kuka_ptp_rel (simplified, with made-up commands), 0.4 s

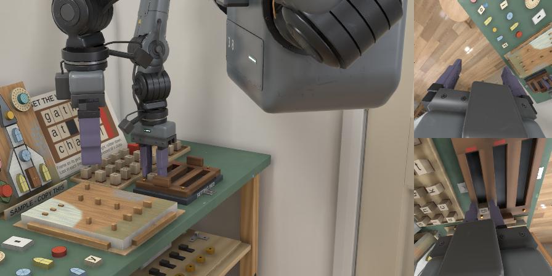R joints -29 116 -43 124 -14 -11 -120, 172 -502 45, 0 0 -100, -78 62 0, 30. L joints 138 -7 -122 119 -35 26 -146, 317 -46 268, 0 0 -100, 0 -100 0, 94. Torso joints 591. Base. Camera 319 927 587, -18 -94 -31, -98 19 0

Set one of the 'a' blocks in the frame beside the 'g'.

R: PTP_REL {A1 3.00, A2 4.70, A3 -1.67, A4 1.83, A5 0.27, A6 2.97, A7 2.61}
